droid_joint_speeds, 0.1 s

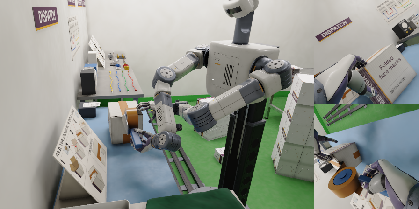R joints 78 -15 -124 53 -113 115 133, 542 -77 179, 37 -91 18, -17 -25 -95, 16, tips 15 31 125, 21 64 126, 4 61 125, -12 56 121, -27 58 109. L joints 60 -14 -116 90 -25 -74 104, 390 -299 148, 54 -43 -72, -56 45 -69, 84, tips 15 3 124, 21 -96 126, 4 -96 125, -12 -97 122, -27 -96 107. Torso joints 740. Base. Camera 924 755 702, -47 -80 -38, -87 49 3

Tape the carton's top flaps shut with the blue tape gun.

[-0.02, 0.06, -0.03, 0.03, -0.02, -0.05, 0.01, 0.99, 0.000, 0.000, 0.000, 0.000, 0.000, 0.000, 0.000, 0.000, 0.000, 0.000, 0.000, 0.000, 0.000, 0.000, 0.000, 0.00, 0.00, 0.00, 0.00, 0.00, 0.00, 0.00, 0.28, 0.000, 0.000, 0.000, 0.000, 0.000, 0.000, 0.000, 0.000, 0.000, 0.000, 0.000, 0.000, 0.000, 0.000, 0.000, 0.000, 0.000, 0.000, 0.00]
